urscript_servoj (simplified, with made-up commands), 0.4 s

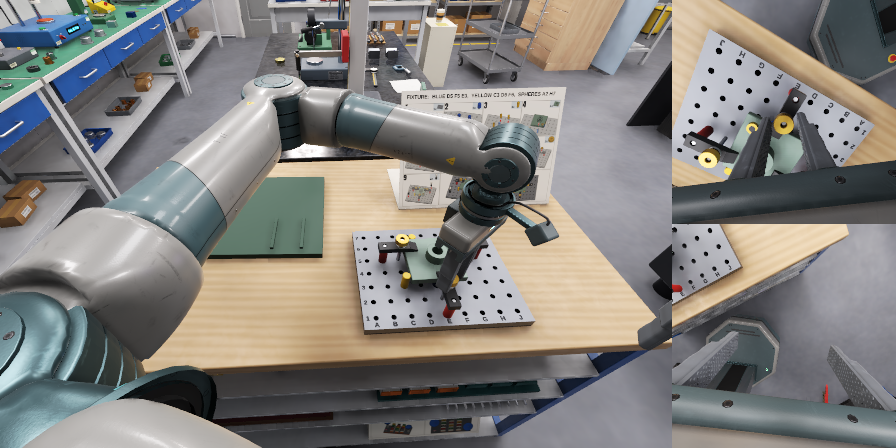R joints 103 55 -84 129 -73 98 -105, 453 -262 223, 0 0 -100, 0 -100 0, 128. L joints 89 22 -89 111 -91 91 161, 522 29 96, 0 0 -100, -95 31 0, 37. Torso joints 715. Base. Head 31 45. Camera 126 40 573, 60 36 -71, 51 -86 0
right: servoj([1.8006, 0.9649, -1.4625, 2.2463, -1.2818, 1.7170, -1.8316])
right: rq_move(0)
left: servoj([1.5459, 0.3756, -1.5490, 1.9329, -1.5901, 1.5892, 2.8082])
left: rq_move(182)
set_torso([0.715])
set_base([0.000, 0.000, 0.0000])
set_head([0.5395, 0.7837])

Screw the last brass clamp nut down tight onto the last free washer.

left: servoj([1.5462, 0.3762, -1.5491, 1.9305, -1.5878, 1.5905, 2.7973])
left: rq_move(255)
set_base([0.000, 0.000, -0.0003])
